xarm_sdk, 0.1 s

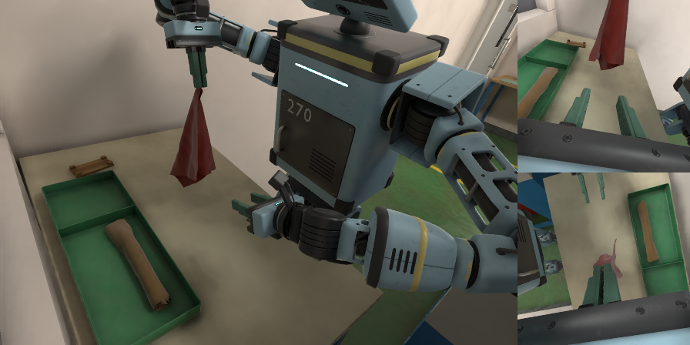R 369 -119 1242, -1 35 -94, 100 1 0, 3. L 368 94 1050, -1 -93 -37, -100 1 -1, 41. Base. Camera 711 464 1465, -58 -59 -55, -77 62 15
right.set_servo_cartesian([368.7, -119.1, 1241.7, -179.8, -20.2, 90.5])
right.set_gripper_position(21)
left.set_servo_cartesian([368.1, 93.8, 1050.1, -179.1, -68.1, -91.3])
left.set_gripper_position(315)
base.move(0.0, 0.0, 0.0)

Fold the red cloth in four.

right.set_servo_cartesian([368.9, -119.2, 1241.7, -179.8, -20.2, 90.5])
right.set_gripper_position(25)
left.set_servo_cartesian([383.4, 75.0, 1051.2, -179.4, -68.3, -95.8])
base.move(0.0, 0.1, 0.0)
